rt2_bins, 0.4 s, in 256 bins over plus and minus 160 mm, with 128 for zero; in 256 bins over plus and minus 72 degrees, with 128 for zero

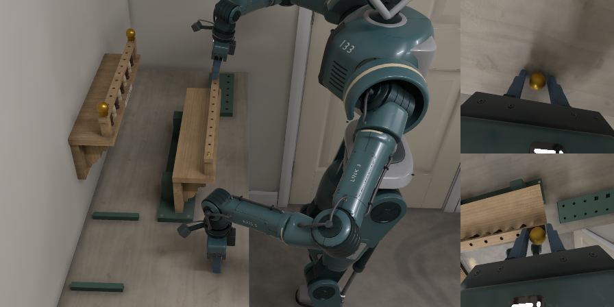R 454 -248 241, 18 0 -98, 1 -100 0, 36. L 417 323 15, 0 0 -100, 0 -100 0, 44. Base. Camera 376 1169 1094, 1 -77 -64, -100 -3 2

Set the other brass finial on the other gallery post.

0 128 128 128 128 128 128 172 128 128 128 128 128 128 245 128 128 128
